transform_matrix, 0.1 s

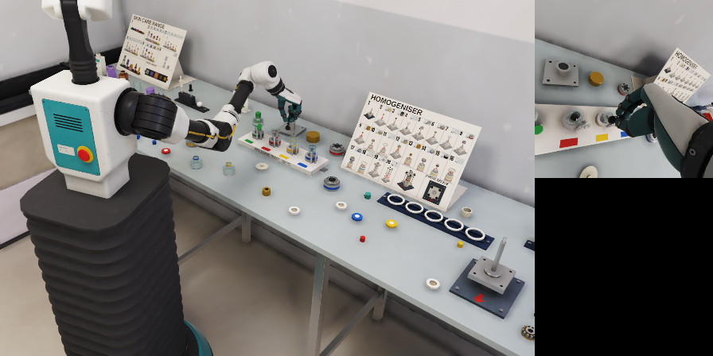R 645 -355 169, 0 0 -100, 64 -77 -1, 3, tips 16 36 125, 24 54 125, 6 55 126, -10 41 61, -22 40 55. Base. Camera -993 -837 1017, 79 27 -55, 34 -94 2
matrix: 0.767 0.641 -0.004 0.645 0.641 -0.767 0.004 -0.355 0.000 -0.006 -1.000 0.169; gripper: 0.003; thumb: 0.016 0.036 0.125; index: 0.024 0.054 0.125; middle: 0.006 0.055 0.126; ring: -0.010 0.041 0.061; little: -0.022 0.040 0.055
base: 0.000 0.000 0.000

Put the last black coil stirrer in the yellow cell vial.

matrix: 0.815 0.579 -0.002 0.656 0.579 -0.815 -0.002 -0.373 -0.003 0.001 -1.000 0.154; gripper: 0.000; thumb: 0.016 0.041 0.123; index: 0.023 0.052 0.124; middle: 0.006 0.051 0.124; little: -0.021 0.040 0.056
